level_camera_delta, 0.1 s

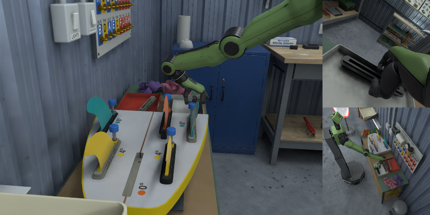R 160 451 1185, 6 100 6, 99 -6 -9, 12, tips 18 27 106, 18 66 108, 6 44 74, -10 40 66. Base. Camera 485, 0 36 93, 100 -1 0

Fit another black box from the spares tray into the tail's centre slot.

R500504501501500501501t500500500i500500500m500500500r500500500 B500500500
